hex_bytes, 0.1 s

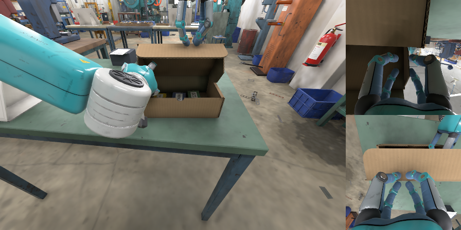R 46 60 364, 1 100 -1, -71 1 70, 18, tips 0 -16 123, 16 0 123, 0 16 123, -16 0 123. L -82 151 344, -6 26 96, -66 71 -23, 35, tips 0 25 123, 23 0 123, 0 -24 123, -24 0 123. Base. Head 0 40. Camera 269, 0 64 77, 100 0 0

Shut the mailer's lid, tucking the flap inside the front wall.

800800800800800800DAE8008008008008008008008008008008008007DB809771800800800B93800800800800800800800800800800800800800800800800800
